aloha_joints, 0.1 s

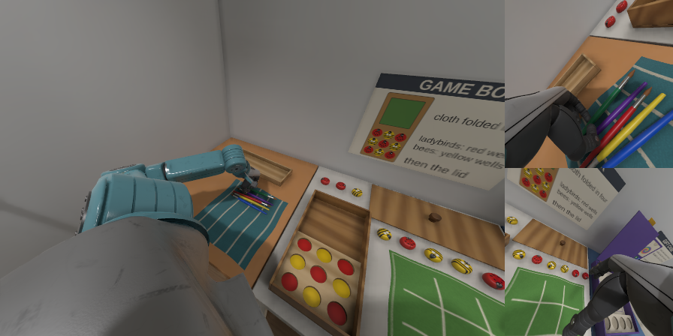R joints 76 18 -44 103 34 -110 50, 571 -101 207, 0 0 -100, 100 0 0, 96, tips 15 -12 123, 21 106 124, 4 106 125. L joints -25 59 28 123 39 -74 41, 372 497 7, -14 4 -99, -89 -44 11, 0, tips 18 -34 107, 19 -55 108, 7 -44 68. Torso joints 239. Base. Head 60 38. Camera 140 74 505, 39 68 -62, 86 -50 0
[-0.431, 1.028, 0.494, 2.143, 0.683, -1.297, 0.724, 0.00, 0.018, -0.034, 0.107, 0.019, -0.055, 0.108, 0.007, -0.044, 0.068, 1.325, 0.308, -0.774, 1.804, 0.590, -1.916, 0.871, 1.00, 0.015, -0.012, 0.123, 0.021, 0.106, 0.124, 0.004, 0.106, 0.125, 0.239, 0.000, 0.000, 0.000, 1.044, 0.670]

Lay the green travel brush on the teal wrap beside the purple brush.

[-0.439, 1.032, 0.491, 2.148, 0.656, -1.306, 0.727, 0.00, 0.018, -0.036, 0.106, 0.019, -0.052, 0.107, 0.007, -0.044, 0.068, 1.325, 0.308, -0.774, 1.805, 0.590, -1.917, 0.872, 1.00, 0.015, -0.012, 0.123, 0.021, 0.106, 0.124, 0.004, 0.106, 0.125, 0.239, 0.000, 0.000, 0.000, 1.042, 0.670]
